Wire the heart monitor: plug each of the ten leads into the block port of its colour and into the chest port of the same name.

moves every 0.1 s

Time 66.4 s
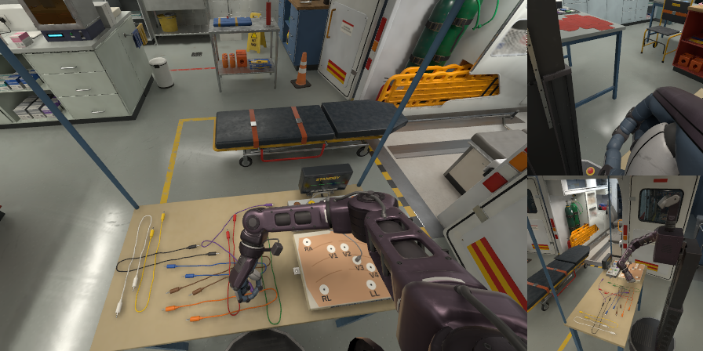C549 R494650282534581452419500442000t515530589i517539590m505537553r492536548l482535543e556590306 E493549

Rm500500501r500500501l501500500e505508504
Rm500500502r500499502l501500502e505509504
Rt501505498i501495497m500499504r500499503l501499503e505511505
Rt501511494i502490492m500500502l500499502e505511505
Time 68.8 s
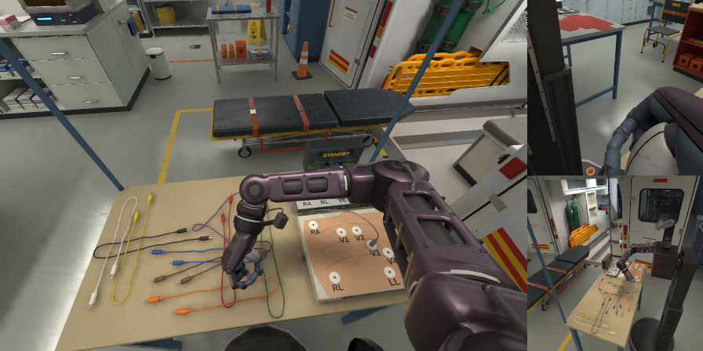C549 R494618282534581452418500442000t515531589i517539589m505537555r491536548l482535544e562574313 E493549

Rt500498501i500501501m500500498r500501498l500501498 E527505
Ri500502501m500501499r500500499l500500499 E559512
Rt500498501m500500501r500499501l501499501 E592519
Rm500500502r500499502l501499502 E612523
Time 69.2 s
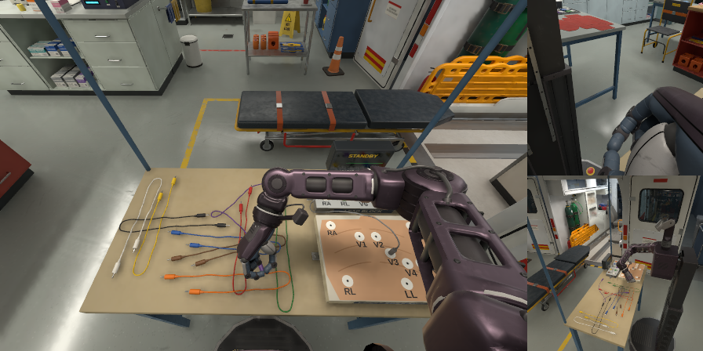C552 R503617283525581446409500458000t515529589i517541590m505538553r492536547l482535543e575573301 E504552

Rm500499503r500499503l501499503 E614524
Ri500499500 E595520
E561513
Rt500501500m500500501r500500501
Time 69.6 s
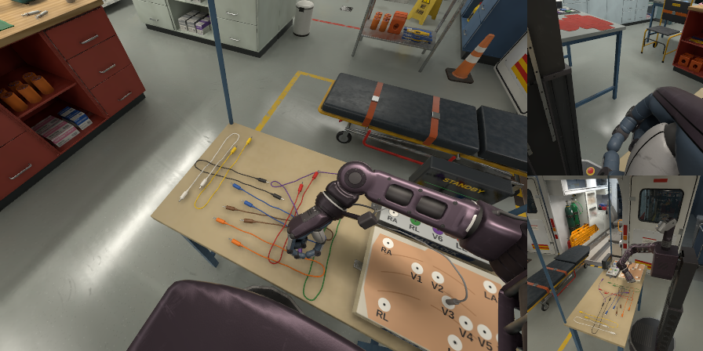C557 R523616279500581441400500499000t515528590i517540590m505537556r492535550l482534546e596572266 E528557

hold
hold
hold
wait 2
Rt500503499i500497498m500500501 B500500499
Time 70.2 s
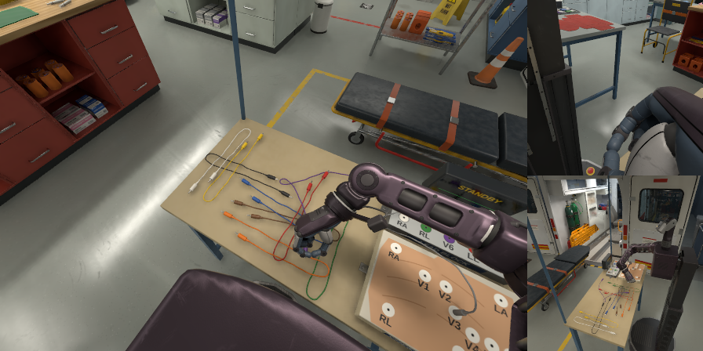C557 R525616279498581441400500503000t515529590i517540590m505537557r492535551l482534546e598572262 E531557

Rt501509495i502492494m500500501 B503496490
Rt502515492i503488490m500500499r500500499l500500499 B508489472
Rt501509495i502492494m500500497r500500498l500500498 B512481454
Rt501504499i501496498 B515476442
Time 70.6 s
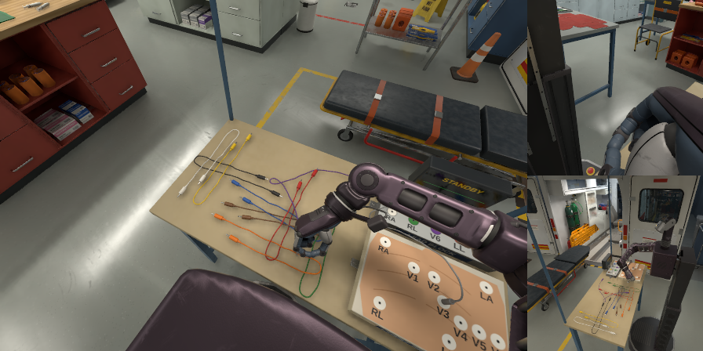C557 R526616278498581441400501503000t515531589i517539590m505537556r492535550l482534545e599572262 E531557

Rt500498501i500500501m500500498r500501498l500501498 B516475438
Ri500501500m500501498l500501499 B516476441
R497499500i500501500m500501500r500501500l500500501 B512481453
Rt500503498i500498498m500500502r500499502 B507489472
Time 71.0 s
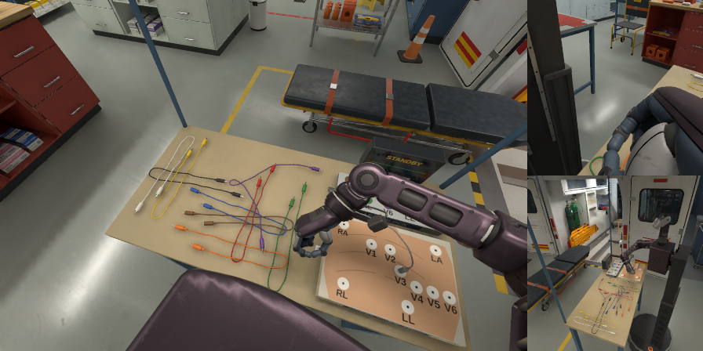C557 R525616279498581441400500503000t515529590i517540590m505537554r492536548l482535544e596572262 E531557

Rt501509495i502492494
Rt502515491i503487490m500500501r499500500
Rt502510495i502492494m500500498r500501498l500501498
Rt501504498i501496497
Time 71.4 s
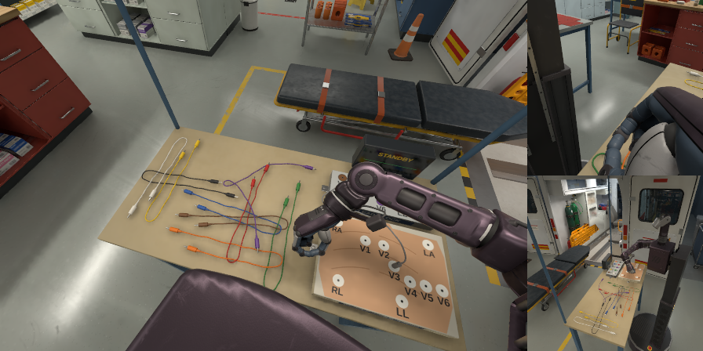C557 R525615279498581441400500503000t515531589i517539590m505537555r491535549l482534544e598572263 E531557

Rt500499500i500501500m500500498r500501498
Rt500498501m500501499
Ri500501501m500500501r500500501l501499501
R498500500t500501500i500499500m500500503r500499502l501499502
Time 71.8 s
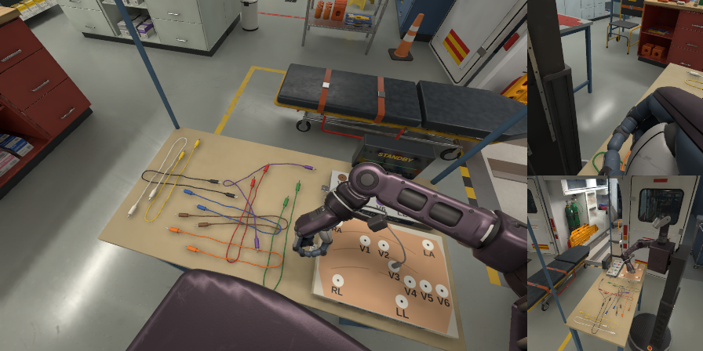C557 R525616279498581441400500503000t515529590i517540590m506538553r492536547l482535543e597572262 E531557

Rt501508496i501493495r500499503l501499502
Rt502514493i503488491m500500501r500500501l500500501
Rt502512493m500500498r500501498l500501499
R501500501503501500500t501507497i501494496
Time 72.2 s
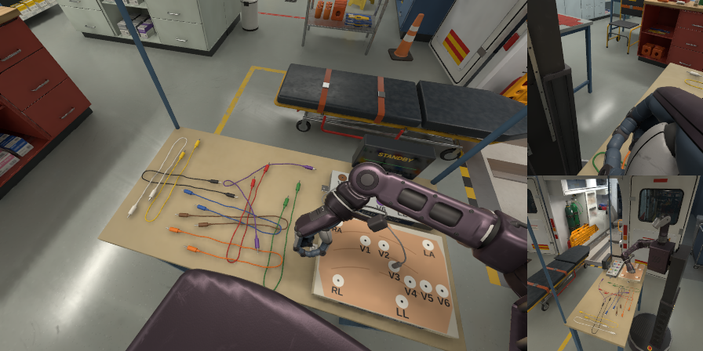C557 R525616279498581441400500503000t515531589i517539590m506537555r492536549l482534544e597572262 E531557

R507499505509505499500t500501499i500498499m500500498l500501498e511488491
R516498510517510497500t500498500i500502500m500500498r500501498
R528497516526516495500t500498500m500501500r500499500l500499500
R539497523533519492500m500500502r500499502l500499502
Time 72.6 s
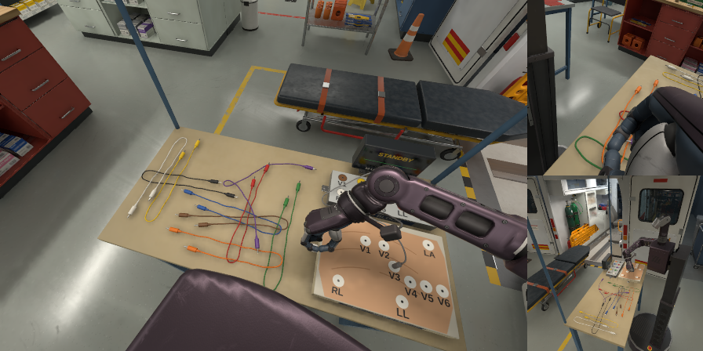C557 R531616283495591459401502515000t514529589i517541590m506537553r492536547l482535543e604566255 E531557

R548496530536521489500t501504498i501496498m500500503r500499503l501499503
R553496535536520487500t502510495i502490494
R554497537534520485500t502514493i502488491m499500500r499500500l501500500
R555498539533520483500t501509496i501492495m500500498r500501498l500500498
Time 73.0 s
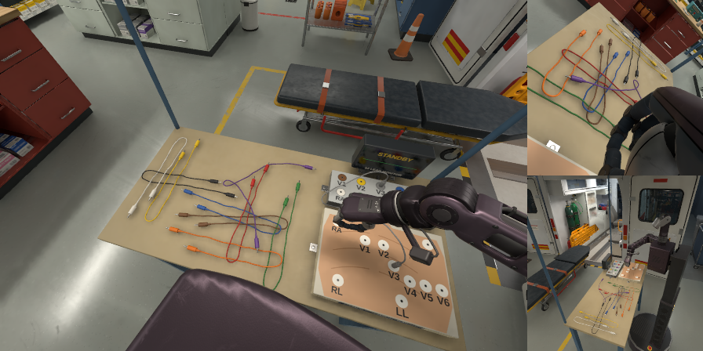C557 R548615295503600500408503540000t515531588i517539589m506537555r492535550l482534545e612561237 E531557

R555499539532520480500t501504499i501497498
R555500539531520478500t500498501i500501501m500500498r500501498
R554501539529520476500t500497501i500502501l500501499
R551507539527520477500t500498500m500500501r500499501l500500501
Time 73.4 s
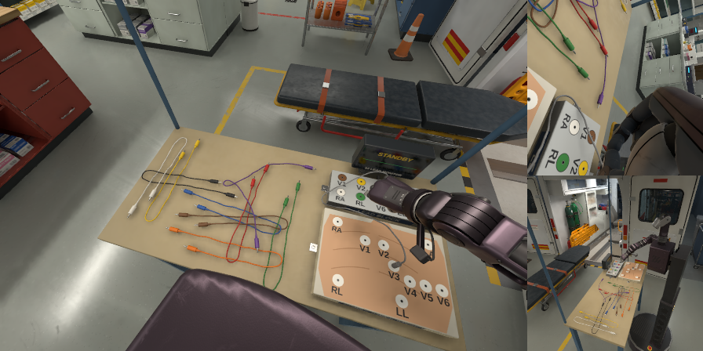C557 R574614314537584539425503566000t514529589i517540590m505537553r492536547l482534543e613565229 E531557

R546516537524518479500t500501499i500500499m500500503r500499502l500500502
R540527533520515482500t501508496i501493495r500499502
R530536526515511487500t502513493i503488491m500500501e483538507
R521543520510508492500m500500498r500501499l500501499
